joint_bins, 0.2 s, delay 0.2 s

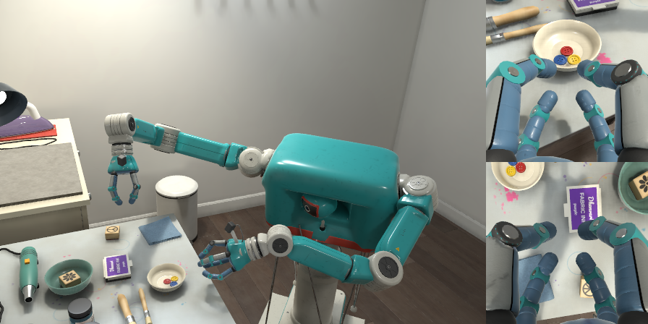R joints 48 97 -10 85 -69 90 -69, 493 -511 192, 41 29 -87, -10 -93 -36, 30, tips 0 -22 123, 22 0 123, 0 22 123, -22 0 123. L joints 79 3 -50 78 -135 43 -32, 518 -253 71, 35 -85 -39, -56 -52 65, 31, tips 0 22 123, 22 0 123, 0 -22 123, -22 0 123. Torso joints 214. Camera 1350 125 807, -86 -29 -42, -35 94 5

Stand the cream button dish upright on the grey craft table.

128 128 128 128 128 128 128 62 128 128 128 128 128 128 128 128 128 128 128 128 146 134 133 130 148 159 130 61 128 128 128 128 128 128 128 128 128 128 128 128 128
